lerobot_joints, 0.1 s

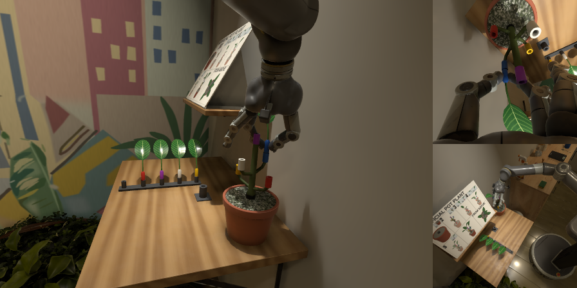R joints 11 82 76 61 -80 69 -133, 766 350 239, 11 44 -89, -92 38 7, 5, tips 0 -15 175, 30 95 176, 0 14 177, -30 97 176. Torso joints 859. Camera 639 -162 368, 0 96 -26, 100 1 5
{"j1.pos": 11.0, "j2.pos": 81.7, "j3.pos": 75.8, "j4.pos": 60.8, "j5.pos": -80.0, "j6.pos": 68.8, "j7.pos": -133.0, "grip.pos": 3, "thumb_x.pos": 0.0, "thumb_y.pos": -14.7, "thumb_z.pos": 174.8, "index_x.pos": 30.3, "index_y.pos": 94.9, "index_z.pos": 176.0, "middle_x.pos": 0.0, "middle_y.pos": 13.8, "middle_z.pos": 177.5, "ring_x.pos": -30.3, "ring_y.pos": 96.5, "ring_z.pos": 175.9, "t1.pos": 858.9}

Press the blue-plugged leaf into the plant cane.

{"j1.pos": 10.9, "j2.pos": 82.2, "j3.pos": 75.6, "j4.pos": 60.7, "j5.pos": -80.0, "j6.pos": 68.3, "j7.pos": -133.0, "grip.pos": 0, "thumb_x.pos": 0.0, "thumb_y.pos": 16.2, "thumb_z.pos": 156.3, "index_x.pos": 30.3, "index_y.pos": 94.6, "index_z.pos": 176.1, "middle_x.pos": 0.0, "middle_y.pos": -35.2, "middle_z.pos": 143.5, "ring_x.pos": -30.3, "ring_y.pos": 96.5, "ring_z.pos": 176.0, "t1.pos": 858.9}
